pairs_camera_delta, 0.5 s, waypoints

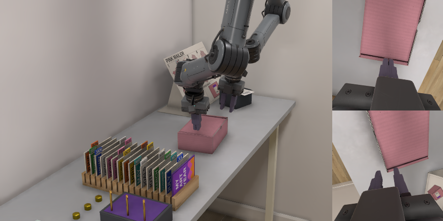R 250 -13 1897, -11 89 44, -88 -29 37, 30. L 117 58 1758, 10 83 54, 93 12 -35, 1. Base. Camera 1552, -3 -94 -34

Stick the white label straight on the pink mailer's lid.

R: position x=+65 y=-32 z=+92 rotation rx=+8.5 ry=+2.9 rz=+12.9 | L: position x=-27 y=-19 z=+18 rotation rx=-12.5 ry=-1.7 rz=+5.4 grip=-1 | base forward=+0 left=+0 turn_left=+0.0
